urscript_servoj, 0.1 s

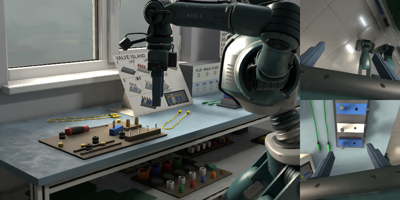R joints 84 133 -84 87 -87 91 69, 44 -702 132, 0 -1 -100, -91 42 0, 75. L joints -5 115 21 114 119 -92 30, 347 370 259, 0 0 -100, 0 -100 0, 110. Torso joints 302. Base. Camera 287 1441 475, 7 -98 -21, -100 -8 1
servoj([1.4642, 2.3299, -1.4685, 1.5139, -1.5119, 1.5918, 1.1977]) # right
rq_move(82) # right
servoj([-0.0841, 2.0154, 0.3585, 1.9893, 2.0799, -1.6135, 0.5309]) # left
rq_move(0) # left
set_torso([0.302])
set_base([0.000, 0.000, 0.0000])

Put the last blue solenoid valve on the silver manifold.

servoj([1.4530, 2.3352, -1.4291, 1.7257, -1.4864, 1.6128, 1.1241]) # right
rq_move(94) # right
servoj([-0.0831, 2.0165, 0.3600, 1.9872, 2.0825, -1.6156, 0.5298]) # left
set_torso([0.301])
